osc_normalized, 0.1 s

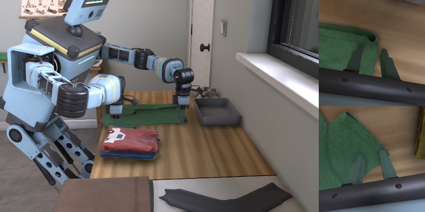R 366 -156 17, 0 0 -100, 27 -96 0, 30. L 628 5 23, -3 3 -100, 27 -96 -4, 33. Base. Camera 810 -1329 602, -20 91 -36, 98 21 0

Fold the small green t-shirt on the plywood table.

[0.000, 0.000, -0.006, 0.000, 0.000, 0.000, 0.45, 0.002, -0.001, -0.014, 0.014, 0.003, 0.000, 0.41, 0.000, 0.000, 0.000]
